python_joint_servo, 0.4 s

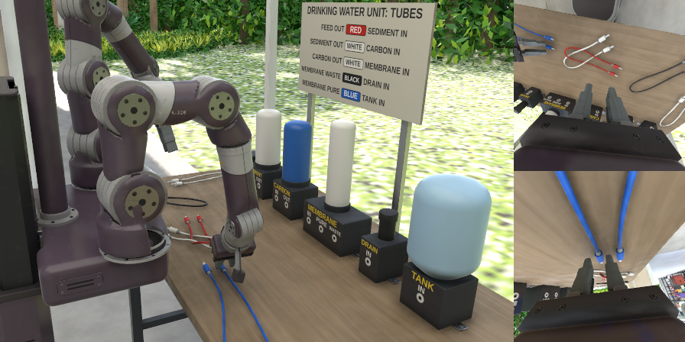R joints -5 -1 81 90 89 39 -166, 311 -26 33, 6 64 -76, -99 10 0, 25. L joints 39 -6 -1 143 25 45 -57, 275 277 253, 22 -20 -95, 4 98 -20, 28. Torso joints 671. Base. Camera -117 -1023 636, 43 84 -32, 89 -45 2
right.servo_j([-0.084, -0.017, 1.422, 1.576, 1.561, 0.687, -2.889])
right.gripper.move(0.025)
left.servo_j([0.678, -0.102, -0.024, 2.487, 0.434, 0.783, -1.003])
left.gripper.move(0.028)
torso.move(0.671)
base.move(0.000, 0.000, 0.000)

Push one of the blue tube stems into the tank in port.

right.servo_j([-0.085, 0.010, 1.450, 1.535, 1.580, 0.685, -2.911])
left.servo_j([0.678, -0.101, -0.024, 2.488, 0.434, 0.782, -1.005])
base.move(0.000, 0.000, -0.001)
